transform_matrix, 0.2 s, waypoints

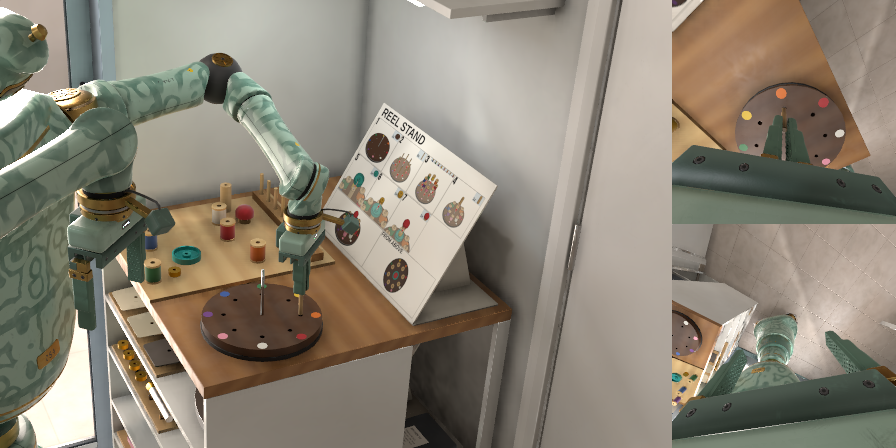R 375 -168 366, 0 0 -100, 0 -100 0, 110. L 431 376 87, 1 0 -100, 0 -100 0, 7. Base. Camera 980 -1145 1086, -27 84 -47, 94 33 5
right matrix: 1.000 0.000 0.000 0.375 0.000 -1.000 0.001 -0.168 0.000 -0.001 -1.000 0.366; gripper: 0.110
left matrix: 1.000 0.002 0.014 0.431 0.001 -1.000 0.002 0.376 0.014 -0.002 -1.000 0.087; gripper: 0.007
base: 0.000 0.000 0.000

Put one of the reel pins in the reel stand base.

right matrix: 1.000 0.000 -0.001 0.375 0.000 -1.000 0.000 -0.167 -0.001 0.000 -1.000 0.366
left matrix: 1.000 0.001 0.000 0.431 0.001 -1.000 0.000 0.376 0.000 0.000 -1.000 0.082; gripper: 0.000
